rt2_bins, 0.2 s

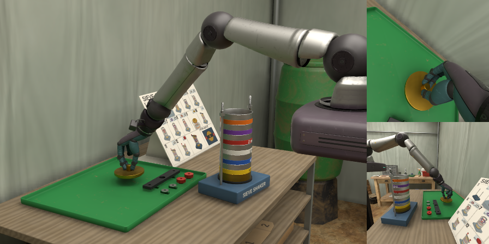R 758 -95 66, 0 0 -100, 100 0 0, 10, tips 15 34 124, 24 59 126, 6 59 125, -10 43 56, -22 41 51. Base. Camera -113 1058 551, 48 -84 -23, -87 -50 0

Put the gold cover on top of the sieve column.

0 125 127 133 128 128 128 255 128 128 128 128 128 128 128 128 128 128 128 128 128 128 128 128 128 128
